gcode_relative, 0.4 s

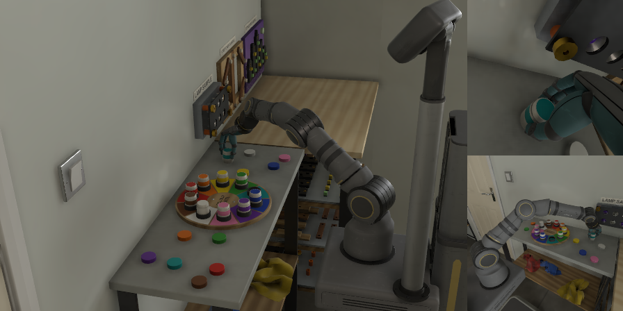R 563 -363 31, 11 14 -98, 79 -61 0, 33, tips 13 16 105, 18 62 106, 4 62 106. Base. Camera -4 1459 952, 26 -86 -44, -96 -27 -4

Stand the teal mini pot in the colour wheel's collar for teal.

G91 G1 X-1.6 Y-2.0 Z15.3 A0.0 B0.0 C0.0 S14.1
M100 (thumb) 3.0 25.4 -10.7
M100 (index) -0.9 -16.5 -6.7
M100 (middle) -0.1 -6.7 -3.6
